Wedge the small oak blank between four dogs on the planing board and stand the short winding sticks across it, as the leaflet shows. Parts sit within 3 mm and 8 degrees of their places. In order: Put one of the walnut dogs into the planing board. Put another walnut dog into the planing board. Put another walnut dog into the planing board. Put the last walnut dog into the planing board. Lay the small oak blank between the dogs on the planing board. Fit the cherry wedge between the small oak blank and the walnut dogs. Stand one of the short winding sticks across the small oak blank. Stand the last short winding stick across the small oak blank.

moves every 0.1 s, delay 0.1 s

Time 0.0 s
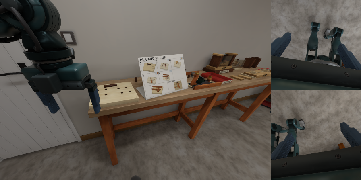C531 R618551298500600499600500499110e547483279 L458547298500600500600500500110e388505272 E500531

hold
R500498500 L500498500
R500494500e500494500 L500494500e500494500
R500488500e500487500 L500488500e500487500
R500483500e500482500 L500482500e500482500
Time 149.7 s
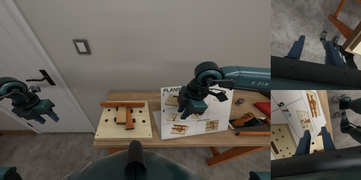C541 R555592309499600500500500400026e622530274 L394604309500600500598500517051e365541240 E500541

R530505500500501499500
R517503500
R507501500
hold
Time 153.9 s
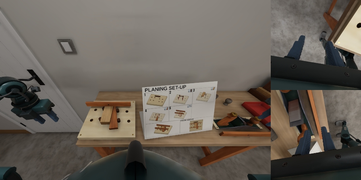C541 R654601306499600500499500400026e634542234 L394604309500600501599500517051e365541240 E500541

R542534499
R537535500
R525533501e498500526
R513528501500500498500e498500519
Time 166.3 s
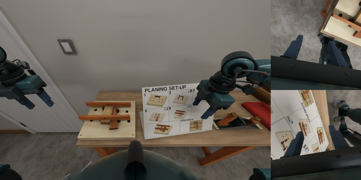C541 R569584310500600500502500400060e629530262 L405574309500600500598500517060e366534246 E500541

hold
hold
hold
hold
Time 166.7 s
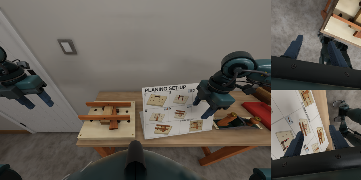C541 R569584310500600500502500400060e628530262 L405574309500600500599500517060e366534246 E500541

hold
hold
hold
hold
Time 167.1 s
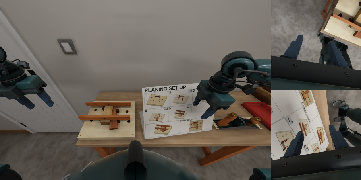C541 R569584310500600500502500400060e628530262 L405574309500600500599500517060e366534246 E500541

done
